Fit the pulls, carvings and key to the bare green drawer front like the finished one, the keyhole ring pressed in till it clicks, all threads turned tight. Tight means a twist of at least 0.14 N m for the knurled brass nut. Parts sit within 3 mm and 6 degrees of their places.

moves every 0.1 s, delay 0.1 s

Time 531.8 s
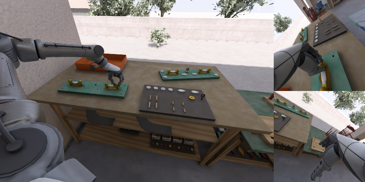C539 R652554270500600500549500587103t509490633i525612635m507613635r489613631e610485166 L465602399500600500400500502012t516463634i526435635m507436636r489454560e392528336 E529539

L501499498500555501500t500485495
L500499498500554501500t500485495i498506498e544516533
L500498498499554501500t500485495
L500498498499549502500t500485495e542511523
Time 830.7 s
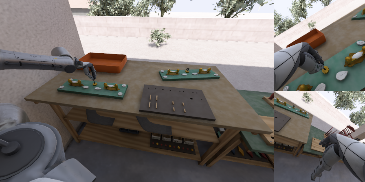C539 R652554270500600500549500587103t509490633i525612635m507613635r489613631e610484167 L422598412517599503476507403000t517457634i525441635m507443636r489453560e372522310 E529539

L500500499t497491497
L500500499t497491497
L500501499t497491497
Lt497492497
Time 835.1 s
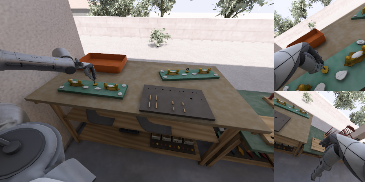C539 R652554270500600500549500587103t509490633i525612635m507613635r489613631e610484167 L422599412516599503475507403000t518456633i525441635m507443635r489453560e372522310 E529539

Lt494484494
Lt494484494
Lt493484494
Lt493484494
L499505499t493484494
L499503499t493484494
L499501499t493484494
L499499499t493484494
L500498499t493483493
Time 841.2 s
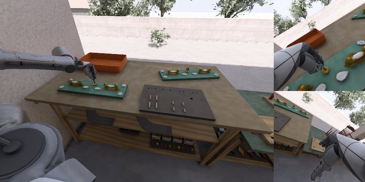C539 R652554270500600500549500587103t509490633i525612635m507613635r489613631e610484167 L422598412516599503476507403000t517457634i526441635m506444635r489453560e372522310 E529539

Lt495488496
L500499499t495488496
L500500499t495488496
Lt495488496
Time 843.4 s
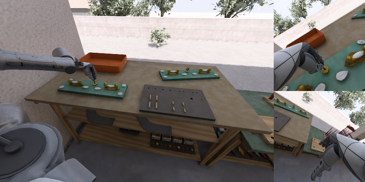C539 R652554270500600500549500587103t509490633i525612635m507613635r489613631e610484166 L422599412517599503476507403000t517456634i526441635m507443635r489453560e372522310 E529539

L500503497t495487495
L500504498t495485494i498508497m498509496
L500506499t496483493m498510495
L500507499t496483493i498509496
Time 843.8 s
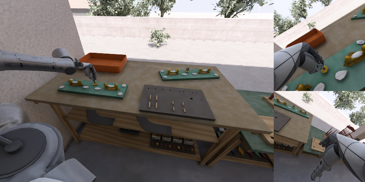C539 R652554270500600500549500587103t509490633i525612635m507613635r489613631e610484167 L422600412517598503476507403000t518456633i526441635m507443635r489453560e372522310 E529539

L499507499t496483494
L499507499t495484494i498510496
L499507499t495484494
Lt495483494
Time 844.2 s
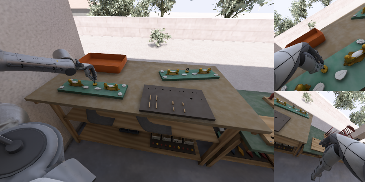C539 R652554270500600500549500587103t509490633i525612635m507613635r489613631e610484167 L422601412517598503476507403000t518456633i526441635m506443635r489453560e372522311 E529539

Lt495483494
L500504499t495483494
Lt495483493
Lt495483493
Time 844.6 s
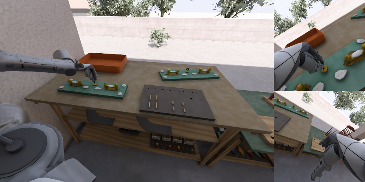C539 R652554270500600500549500587103t509490633i525612635m507613635r489613631e610484167 L422601412517598503476507403000t518456634i526441635m506443635r489453560e372522311 E529539

Lt495483493
Lt495484493
L499505499t495484493
L499507499t495484494
L499508499t495484494
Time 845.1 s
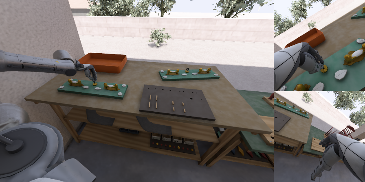C539 R652554270500600500549500587103t509490633i525612635m507613635r489613631e610484167 L422602412517598503475507403000t518455633i526441635m506443635r489453560e372523311 E529539

L499509499t495484494
L499509499t495483494
L499509499t494483494
L499509499t494484494
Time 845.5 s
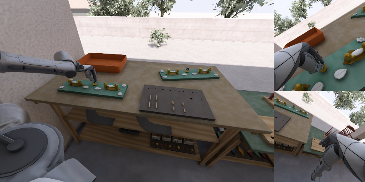C539 R652554270500600500549500587103t509490633i525612635m507613635r489613631e610484167 L422604412517598503475507403000t518456634i526441635m506443635r489453560e372523312 E529539

L499509499t494484493
L499508499t494483493
L499507499t494484493
L499507499t494484494
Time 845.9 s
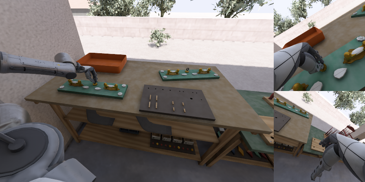C539 R652554270500600500549500587103t509490633i525612635m507613635r489613631e610484167 L422605412517598503475507403000t518455633i526441635m506443635r489453560e373523312 E529539

Lt494484494
L499507499t494484494
Lt494484494i497510496
Lt494484494
Lt494484494
Lt494484494
Lt494484494
Lt494484494
L499506499t494484494
L499504499t494484494
L499502499t494484494
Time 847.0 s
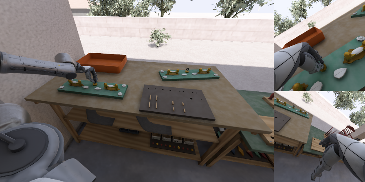C539 R652554270500600500549500587103t509490633i525612635m507613635r489613631e610484167 L422605412517598503475507403000t518456633i526441635m506443635r489453560e373523312 E529539

L499501499t494484494
Lt494484494
Lt494484494
Lt494483493
Lt494483493
L500499499t494483493
Lt494484494
Lt494484494
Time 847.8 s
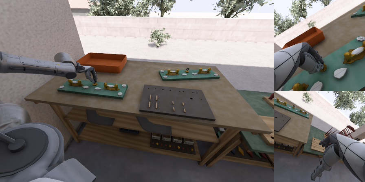C539 R652554270500600500549500587103t509490633i525612635m507613635r489613631e610484167 L422605412517599503476507403000t518456633i526442635m506443635r489453560e373523312 E529539

Lt494483493
L500499499t494483493
Lt494483493
Lt494483493
Lt494483493
Lt494483493
Lt496491497i499506498m500505498
Lt500499500i500501500m500501500
Lt500501500i500499500m500499500
hold
Lt500501499i500499499m500499499
Lt500501500
Lt499504500i500495500m500496500
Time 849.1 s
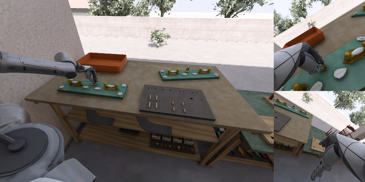C539 R652554270500600500549500587103t509490633i525612635m507613635r489613631e610484167 L422605412517599503476507403002t517458633i526440635m506441635r489453560e373523312 E529539

Lt499508500i500493500m500492500r500502505
Lt499508500r500503507
Lt499504501i500498501r500503507
Lr500501506
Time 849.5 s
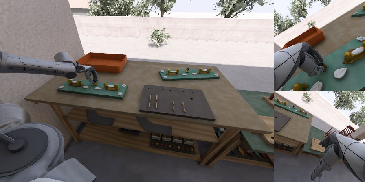C539 R652554270500600500549500587103t509490633i525612635m507613635r489613631e610484167 L422605412517599502476507403017t516466634i526433635m506434635r489456565e373523312 E529539

Lm501499500r500500504
L500497499r500500503
L500493498
L500485498r500500501
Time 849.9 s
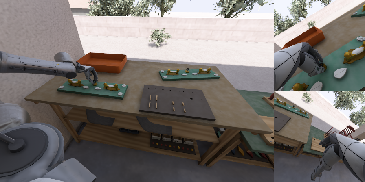C539 R652554270500600500549500587103t509490633i525612635m507613635r489613631e610484166 L422604412517599502476507403017t516466635i526433636m507433635r489457571e373523311 E529539

L499473499
L496463496500497502500
L490456491499493504500
L481454487499490505500
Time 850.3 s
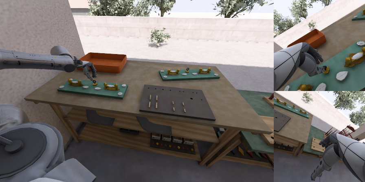C539 R652554270500600500549500587103t509490633i525612635m507613635r489613631e610484166 L421592411515599503479506403017t516466635i526433636m507433635r489457571e370521305 E529539

L475457483498489505500
L470461481498490505500
L467463479498490505500
L467467479498490505500e492501478
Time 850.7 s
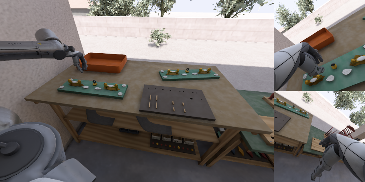C539 R652554270500600500549500587103t509490633i525612635m507613635r489613631e610484167 L409575404508600503493503400017t516466635i526433636m507433635r489457571e366519294 E529539

L469471480497490505500
L473476483498492504500
L480484487498495503500
L488491492499497502500
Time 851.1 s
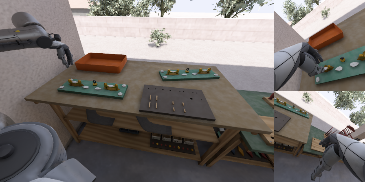C539 R652554270500600500549500587103t509490633i525612635m507613635r489613631e610484167 L397564396502600501506501400017t516466635i526433636m507433635r489457571e364519287 E529539

L495495496
L498498498
hold
hold
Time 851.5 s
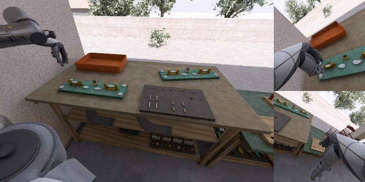C539 R652554270500600500549500587103t509490633i525612635m507613635r489613631e610484167 L395562395500600500508500400017t516466635i526433636m507433635r489457571e364519286 E529539

hold
hold
hold
hold
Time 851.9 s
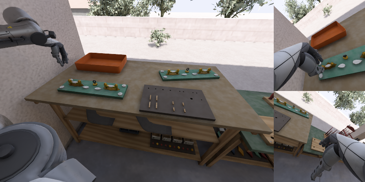C539 R652554270500600500549500587103t509490633i525612635m507613635r489613631e610484167 L394562395500600500508500400017t516466635i526433636m507433635r489457571e364519286 E529539

hold
hold
hold
hold
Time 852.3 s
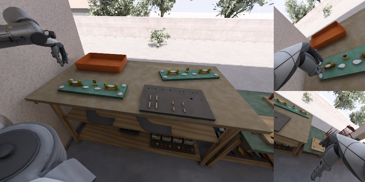C539 R652554270500600500549500587103t509490633i525612635m507613635r489613631e610484167 L394562395500600500508500400017t516466635i526433636m507433635r489457571e364519286 E529539

done
